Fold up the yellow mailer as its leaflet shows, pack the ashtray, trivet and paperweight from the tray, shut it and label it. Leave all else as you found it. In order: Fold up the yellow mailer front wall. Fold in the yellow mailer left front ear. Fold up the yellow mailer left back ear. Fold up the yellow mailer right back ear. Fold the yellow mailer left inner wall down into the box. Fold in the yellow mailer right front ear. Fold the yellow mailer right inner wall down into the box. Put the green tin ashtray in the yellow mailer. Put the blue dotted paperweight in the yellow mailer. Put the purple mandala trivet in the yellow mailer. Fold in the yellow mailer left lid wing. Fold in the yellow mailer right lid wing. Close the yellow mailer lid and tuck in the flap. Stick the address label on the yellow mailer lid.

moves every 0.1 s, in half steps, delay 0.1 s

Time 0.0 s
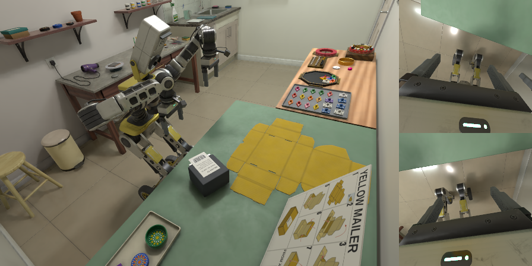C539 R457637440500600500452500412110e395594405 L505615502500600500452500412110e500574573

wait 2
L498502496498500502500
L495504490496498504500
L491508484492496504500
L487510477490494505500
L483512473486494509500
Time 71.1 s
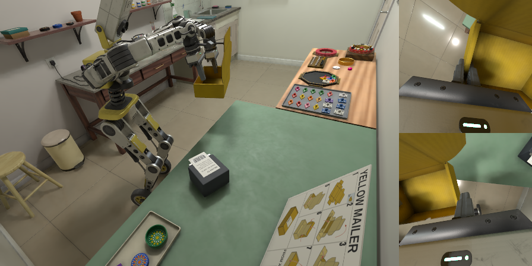C539 R494601477523597493475499403000e424555437 L512619540517598496475500403009e464564603

B509500491
L504502496 B521500478
B532499466
B542498456
R500502496 L502500496 B551497447
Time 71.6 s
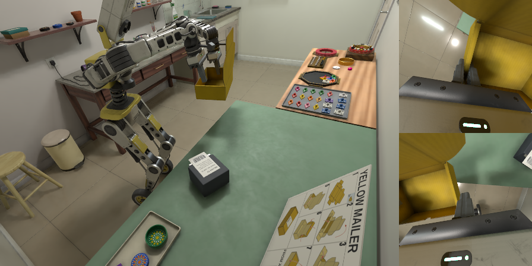C539 R499601466523597492468499405000e427555429 L522619527517598495468500405009e482564590

L500500496 B558497439
B563496434
B566496431
B566496431
R500500498500502500500 B564496432
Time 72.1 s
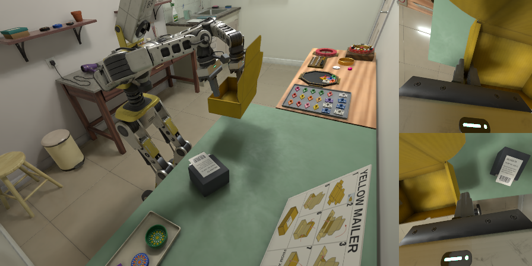C539 R509601426520597487447500415000e431555407 L546619480515598491447500415009e524564550

R498500500 B560496437
R498500500500500500500 B554497443
B546498452
R500498504 B536498462
B525499473
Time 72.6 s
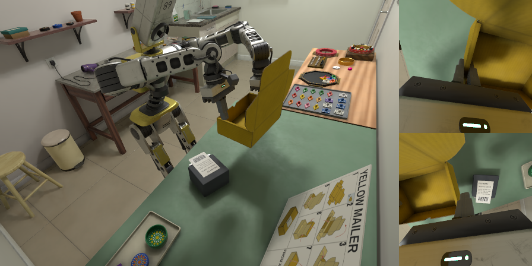C539 R511601389517597483430500429000e430556389 L558619434513599488430500429009e549564510

B513500485
R500496504 L500498506
hold
R500498502
L500498498
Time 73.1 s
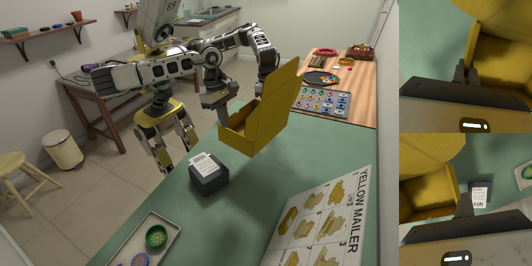C539 R510601384516597482427500432000e429555387 L559619427512598487427500431009e552564506

hold
hold
hold
R483518519 L481520523
R466536540500502500500 L462540546
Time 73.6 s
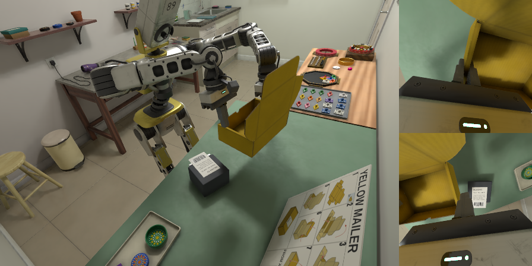C539 R509602385516597482427500432000e428556386 L558621428512598488427500431009e553564507

R457544550 L453550556
R457544550500502500500 L457554550500502502500
R460546548 L466566540e511518529
R462542546 L474574531500502502500
R477526529e490500498 L483578517
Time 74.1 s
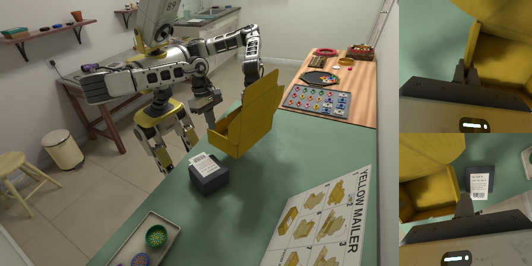C539 R498614398516597482426499433000e421559383 L548637440512598487426500432009e556569516

R492508510 L492584508
L498586502
L500580500
L500552500498502500500
L500522500
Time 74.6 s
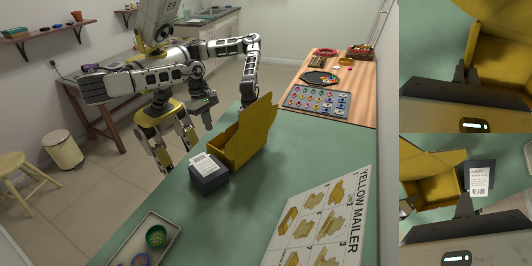C539 R497615399516597482426500433000e421558383 L547657441512598487426500433009e557579514

hold
L500500500500500500531
L500500500
hold
hold
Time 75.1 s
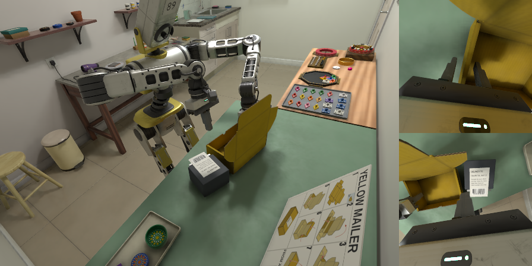C539 R497615399516597482426500433000e421558383 L547658441512598487426500433040e557580514

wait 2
R479532479502502502500 L500458500e498472504
R456564456502504502500 L502420502500498502500
R445578443504504502500 L504424502501488510500
R445576445504504502500 L506454506503478520500
R447572443504504502500 L510472508503474526500
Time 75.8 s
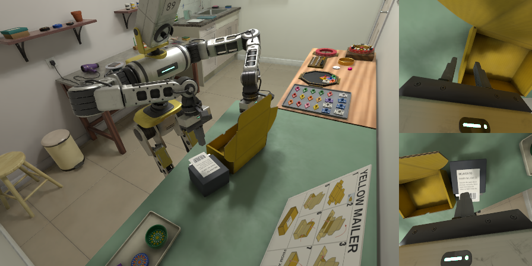C539 R486630389514598484424500435000e410567379 L548644442505599488432495427040e557574518

R447564437502504502500e440534491 L511478511501474526500
R444546427502504504500e442522497 L511480511501474526500
R444528417504504504500e442516501 L513482513501474526500
R446512409504504502500 L515484513501476526500
R446504409504504502529 L517486515501476526500
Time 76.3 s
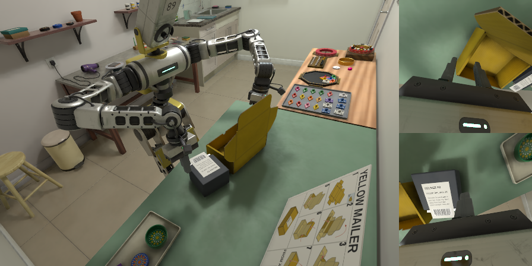C539 R472641369511599487422500438000e395574378 L551639445484598488454482413040e558575523

R446500409 L519488517501474526500
R447498407502504502540 L519490517501474524500
R447500407502504504528 L517490515503474524500
R447500407504504504535e492502502 L519490515503474526500
R447502407e498500500 L519490517501474526500
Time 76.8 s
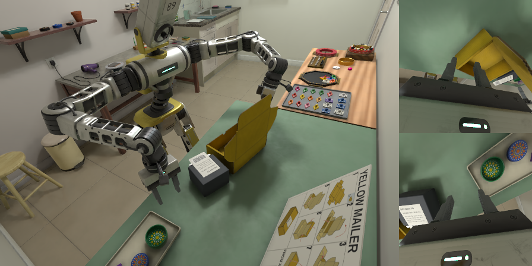C539 R457641344508599490420500440084e387577379 L556636449465592483481475405040e559579528

R450506411502502502503 L519490519501474526494
R459536430502504502500 L517490517501476526500
R472560451 L519490515501476526494
R485548475 L521490515501474524500
R496518494500500502500 L521490513503474524495
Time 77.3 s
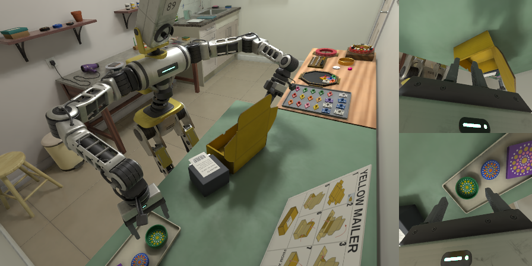C539 R447650328507599492419501442087e389581378 L561633453449582473511475404028e559582533

L521490513503474526500e500504508
R502500500 L522490509501474526494
L524490507501474524500
L524492503501476524495
L524490497501476526500
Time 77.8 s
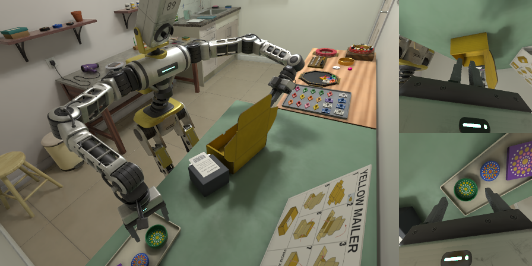C539 R447650328506599492419500442087e390580378 L567630456439569461538482409012e559584535

L523492489501474526496
L521494485501474526500e500522490
L519494483501474526495e498530494
L519494483501474524500e500530494
L519496485501476522500e500524494
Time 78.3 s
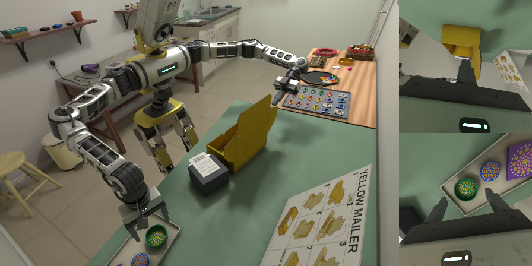C539 R447650328506599492419500442087e390580378 L572628452435555448559494420000e559589533

L512498491501484514500e500518496
L504498496500494506500e502508496
hold
hold
L500500500
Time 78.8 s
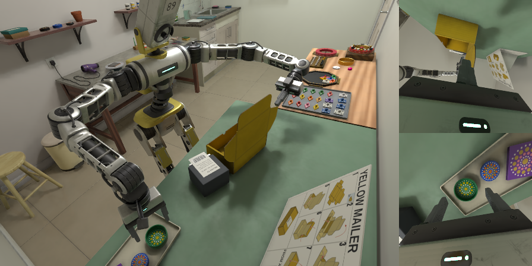C539 R447650328506599492419500442087e390581378 L574628451435550442567500426000e559592533

hold
R502516500
R504548500
R506562500
R504552500500500498500
R502534500e506508498
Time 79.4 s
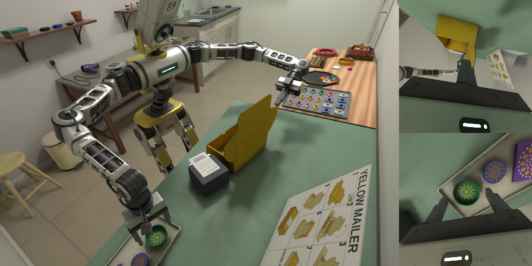C539 R448659328506599492419500442087e393585378 L575628451436550442567500426000e559592533

R500522500e504504498
R500512500e502502500
Re500502500
hold
R500500500500500500460
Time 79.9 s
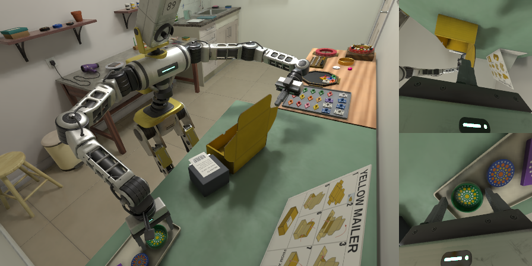C539 R448663328507599492419501442087e393585377 L575628451436550442567500426000e559592533

R500502500500500500460
R500502500500500500460
R500500500500500500490
R500500500500500500490
R500494500500500500490
R500480500
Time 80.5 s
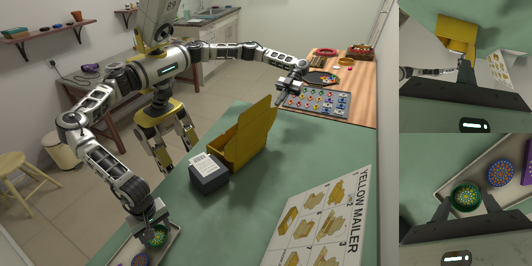C539 R448663328507599492419500442068e393585378 L575628451436550442567500426000e559592533

R500452500
R500432500
R500450500
R500482500
hold
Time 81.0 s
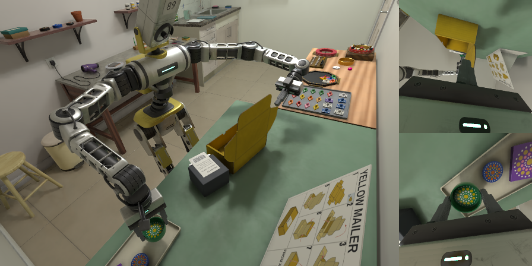C539 R448652328507599492419501442068e391582378 L575628451436550442567500426000e559592533

hold
R505460510
R515424525e488468505
R529434554e490466505
R544470578
R550494591
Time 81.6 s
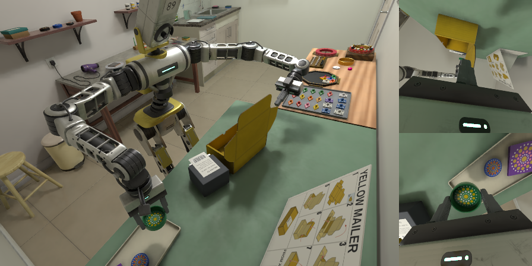C539 R453641336507599491418500442068e389576379 L574628451436550442567500426000e559592533

R553498593
R553500595
R551500593
R551500593e536486496
R551500593e544482496
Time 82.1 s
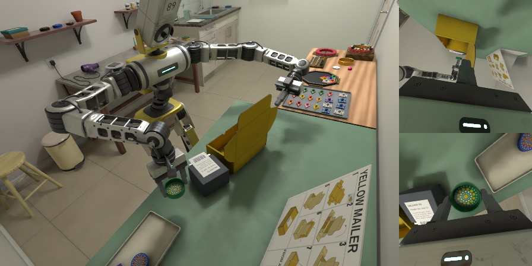C539 R467640361507599491418500442068e394574378 L575628451436550442567500426000e559592533

R555500593
R558500591
R564500583
R570500578e584488506
R576500574e591486513
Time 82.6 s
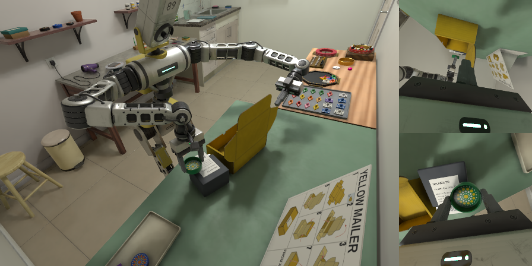C539 R483640384506599491418500442068e412571378 L574628451436550442567500426000e559592533

R581500570
R581500568
R581500568
R583500568e592498539
R581504568
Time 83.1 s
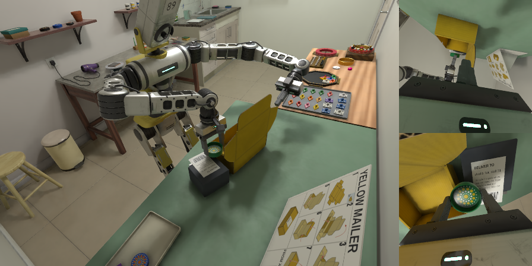C539 R502641401506599492418500442068e432570383 L575628451436550442567500426000e559592533

R573522562
R562548551
R537578530
R513592511e525546513
R500578500
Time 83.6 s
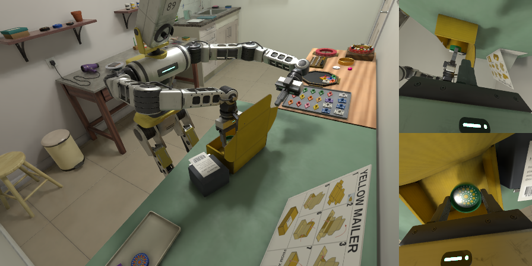C539 R520653416506599492418500442068e453579393 L575628451436550442567500426000e559592533

R500550498
R500528500
R500516500
R498508498
R498502498500500500510
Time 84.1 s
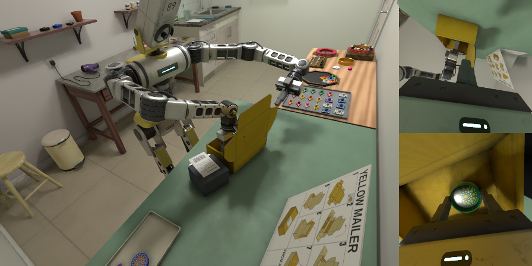C539 R520664416507599492419501442068e454584394 L575628451436550442567500426000e559592533

hold
R500500500
hold
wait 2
R500456500
R498412500
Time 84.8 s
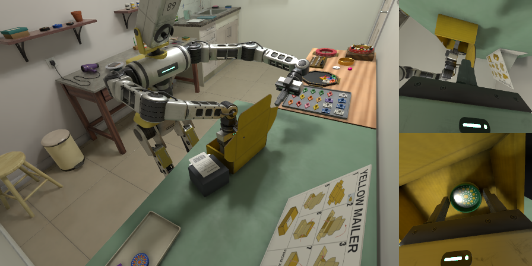C539 R520663415507599492419500442078e453582393 L575628451436550442567500426000e559592533

R488394491e477436489
R473406477
R450438457
R427472440
R417492432498500500500
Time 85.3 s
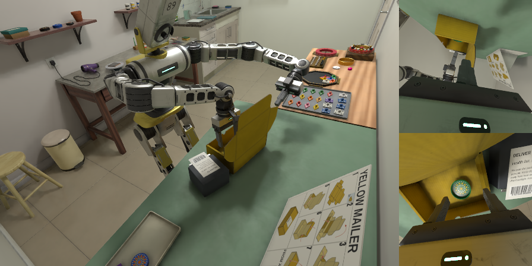C539 R512641409507599491419501442078e440570386 L575628451436550442567500426000e559592533

R417500430496500500500e406492461
R419502430494500498500e405492469
R419500430494500498500
R419500430494500498500
R421500428496500498500
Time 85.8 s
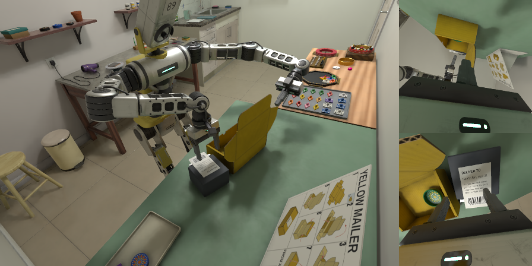C539 R490640390509599487419500442078e414570378 L575628451436550442567500426000e559592533

R426502422496500496500
R434502415494500496500e414506502
R440500411494500498500
R447498407494502498497
R447500405494502498500
